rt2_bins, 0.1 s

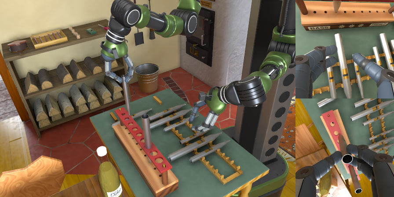R 620 61 316, -13 2 -99, -98 13 13, 6, tips 0 -12 144, 12 11 146, -12 10 146. L 425 243 169, 57 -21 -79, -12 -98 17, 27, tips 0 23 145, 12 -21 146, -12 -22 147. Base. Camera 781 863 767, -24 -79 -56, -93 35 -8

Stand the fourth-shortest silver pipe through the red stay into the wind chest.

0 130 128 128 128 128 129 255 128 128 128 128 128 128 128 128 128 119 133 117 131 149 133 201 128 128 128 128 128 128 128 128 128 128 128 128
